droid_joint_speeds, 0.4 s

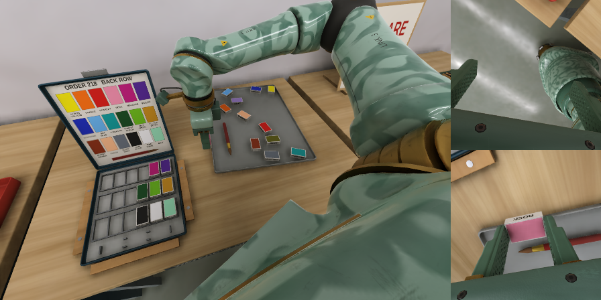R joints 113 48 -106 118 -116 97 -21, 448 -206 67, -1 -1 -100, 86 -51 -1, 43. L joints 29 132 -17 131 148 -81 44, 324 403 193, 0 0 -100, 0 -100 0, 110. Torso joints 249. Base. Head -39 53. Camera 163 -47 435, 47 -38 -80, -63 -78 0

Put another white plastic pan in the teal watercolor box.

[-0.12, -0.70, 0.14, -0.28, 0.01, 0.00, 0.25, 0.73, 0.00, 0.00, 0.00, 0.00, 0.00, 0.00, 0.00, 0.00, 0.000, 0.000, 0.000, 0.000, 0.00, 0.00]
